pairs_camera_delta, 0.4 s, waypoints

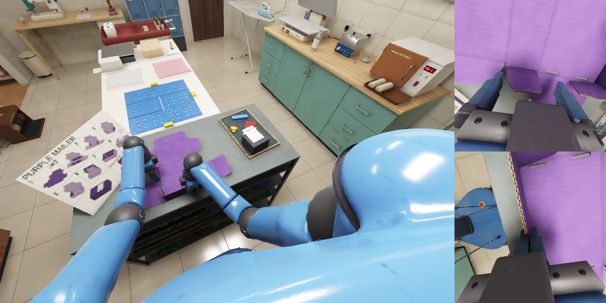R -190 188 837, -24 66 71, -40 -74 54, 7. L -372 104 872, 5 59 81, 44 71 -54, 94. Base. Camera 817, 0 -60 -80

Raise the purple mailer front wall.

R: position x=+0 y=+3 z=+4 rotation rx=-0.4 ry=+0.6 rz=+0.3 grip=-6 | L: position x=+0 y=+6 z=+7 rotation rx=+0.2 ry=-0.1 rz=+0.0 | base forward=+0 left=+0 turn_left=+0.0
